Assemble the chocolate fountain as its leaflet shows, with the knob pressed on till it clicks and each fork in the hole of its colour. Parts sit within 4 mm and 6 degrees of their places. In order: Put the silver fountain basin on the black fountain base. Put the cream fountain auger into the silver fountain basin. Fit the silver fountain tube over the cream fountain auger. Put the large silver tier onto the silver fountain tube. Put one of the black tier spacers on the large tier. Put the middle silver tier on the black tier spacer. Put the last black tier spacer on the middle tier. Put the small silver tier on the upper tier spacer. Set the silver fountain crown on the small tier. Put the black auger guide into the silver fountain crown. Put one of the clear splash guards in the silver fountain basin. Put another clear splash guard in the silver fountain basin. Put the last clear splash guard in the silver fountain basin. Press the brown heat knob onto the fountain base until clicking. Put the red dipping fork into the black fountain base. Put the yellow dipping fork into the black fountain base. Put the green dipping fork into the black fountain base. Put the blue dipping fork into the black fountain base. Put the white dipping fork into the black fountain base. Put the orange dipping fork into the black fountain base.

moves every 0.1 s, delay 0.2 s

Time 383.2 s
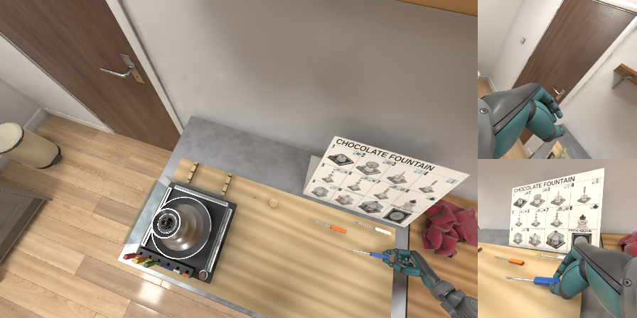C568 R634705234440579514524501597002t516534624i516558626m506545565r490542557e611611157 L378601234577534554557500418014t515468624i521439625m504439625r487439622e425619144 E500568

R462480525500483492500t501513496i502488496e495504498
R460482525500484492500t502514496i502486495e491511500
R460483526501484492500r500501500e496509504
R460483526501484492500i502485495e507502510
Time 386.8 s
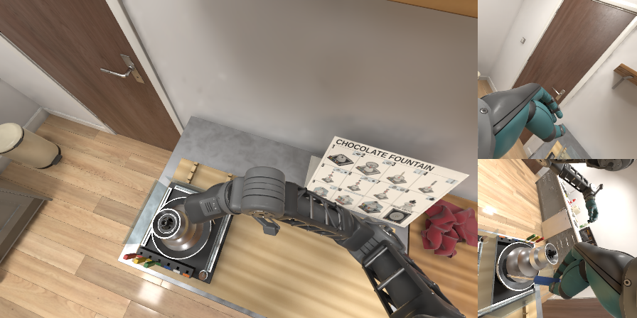C568 R475630269476590536411494455002t517534624i516558626m507545565r490542557e580634248 L378601234577534554557500418014t515468624i521439625m504439625r487439622e425619144 E500568

R472500466506484506500e484503499
R473507467506483507500e488505495
R474515468505483507500
R475522469504484507500
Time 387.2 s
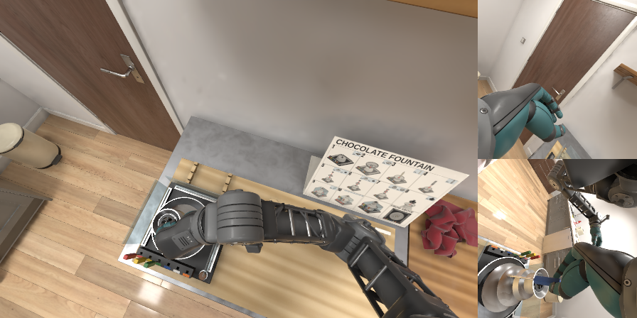C568 R460627252458583537427493432002t517534624i516558626m507545565r490542557e570636248 L378601235577534554557500418014t515468624i521439625m504439625r487439622e425619144 E500568

R476530470504484507500i501492497
R477535472504484508500t501509498i502490497m500500499
R479540475503485507500t501510497i502489496m500500498r500500499
R481545478502487506500t501512497i502488496
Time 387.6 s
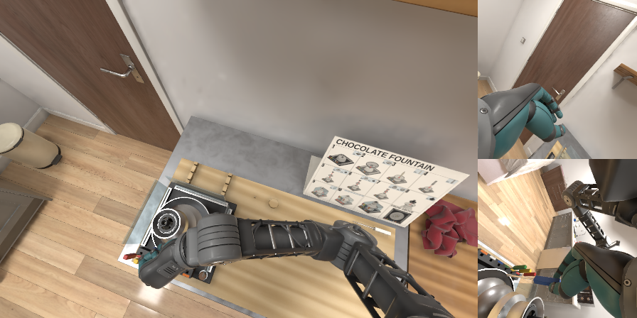C568 R450635240443576531444492417002t517534624i516558626m507545565r490542557e568638245 L378601234577534554557500418014t515468624i521439625m504439625r487439622e425619144 E500568

R485544482501489506500t501513496i502486495r500501499e499506488
R490540488501492504500t501515495i502485494
R494533493501495502500t501512496i502487495
R497523497t500508497i501492497r500500499
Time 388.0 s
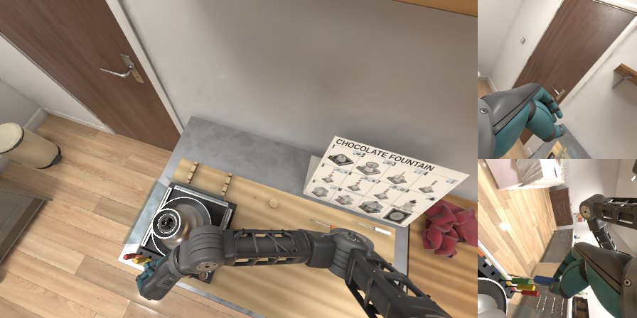C568 R442653230431569522462492408001t517535625i516557626m507545563r490543557e568640241 L378601234577534554557500418014t515468624i521439625m504439625r487439622e425619144 E500568

R499513499500500501500t500506498i501493498r500499500
R500506500m500500501r500499501
Ri501493498
hold
